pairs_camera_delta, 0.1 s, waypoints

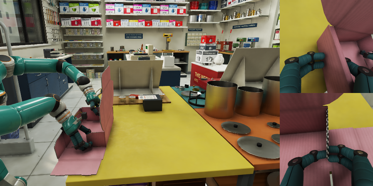R -203 217 758, 60 77 22, -4 31 -95, 0, tips 0 -6 127, 12 10 129, -12 10 126. L -200 124 975, 53 80 -29, -29 -16 -95, 16, tips 0 22 130, 12 -11 130, -12 -12 129. Base. Camera 1254, 0 -96 -29

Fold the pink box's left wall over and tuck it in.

R: position x=-3 y=+18 z=+6 rotation rx=+0.0 ry=-0.7 rz=+0.8 grip=+1 thumb thumb_x=+0 thumb_y=+12 thumb_z=-8 index index_x=+0 index_y=-11 index_z=-5 middle middle_x=+0 middle_y=-12 middle_z=-3 | L: position x=+4 y=-10 z=-9 rotation rx=-9.6 ry=+8.9 rz=-2.6 grip=-10 thumb thumb_x=+0 thumb_y=+2 thumb_z=-1 index index_x=+0 index_y=+3 index_z=+0 middle middle_x=+0 middle_y=+4 middle_z=+0
